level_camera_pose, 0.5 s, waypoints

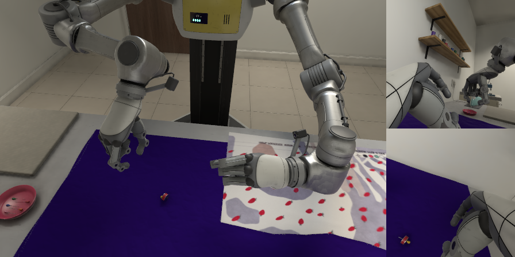R -140 449 390, 10 99 -6, -52 0 -85, 19, tips 16 26 122, 17 75 123, 7 47 80, -11 43 71. L 50 433 362, -86 39 33, 51 66 55, 17, tips 16 -27 122, 18 -74 123, 7 -47 80, -11 -44 71. Camera 569, 0 67 74, 100 0 0
R465612348510599494448500415019t500500500i500500500m500500500r500500500 L512608341414539533551566555017t500500500i500500500m500500500r500500500

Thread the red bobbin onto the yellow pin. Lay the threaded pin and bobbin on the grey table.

done
